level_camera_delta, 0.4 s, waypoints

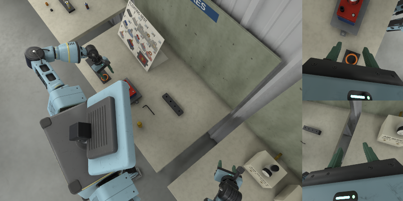R 327 1114 82, 24 76 60, 93 0 -37, 58. L -344 1289 690, 31 90 -30, -69 0 -72, 62. Base. Camera 1390, -4 93 36, 100 4 0

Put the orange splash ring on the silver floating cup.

R500500500 L459513517490460484510 B500500500
